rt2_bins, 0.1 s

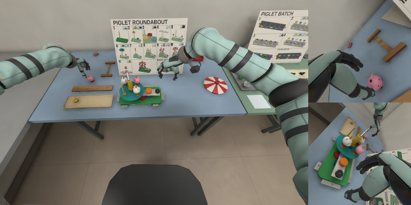R 551 -55 151, 2 -1 -100, 30 95 0, 50, tips 12 8 104, 20 70 105, 5 71 105. L 664 408 74, 1 3 -100, -99 -13 -2, 51, tips 12 -7 105, 20 -71 105, 6 -71 106. Base. Head 1 46. Camera 171 2 517, 54 1 -84, 2 -100 0

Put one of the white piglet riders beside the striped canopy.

0 123 146 131 127 129 142 96 128 128 128 128 128 128 128 128 128 128 128 128 128 128 128 95 128 128 128 128 128 128 128 128 128 128 128 128 128 128
